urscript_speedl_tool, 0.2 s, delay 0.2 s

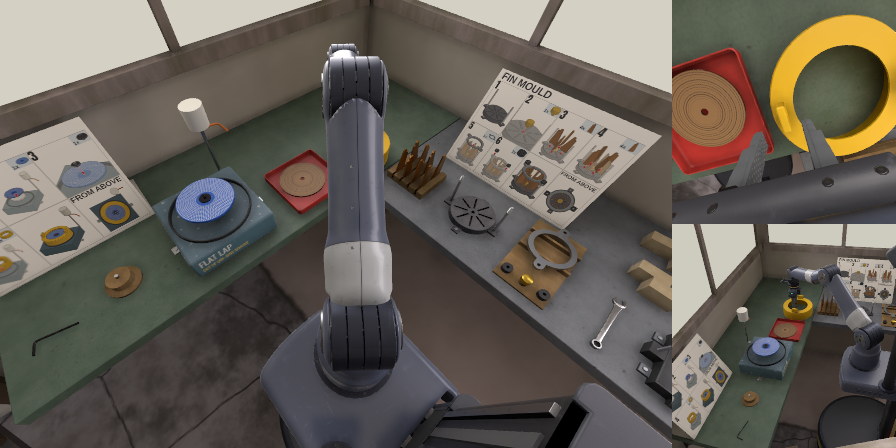R 18 582 741, 0 100 1, 75 -1 66, 42. Base. Camera 714, 0 82 57, 100 0 0

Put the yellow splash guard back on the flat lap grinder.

speedl(in_tool([0.001, -0.001, 0.100, 0.00, 0.00, 0.00]), a=5)
rq_move(157)
set_base([0.000, 0.000, 0.00])
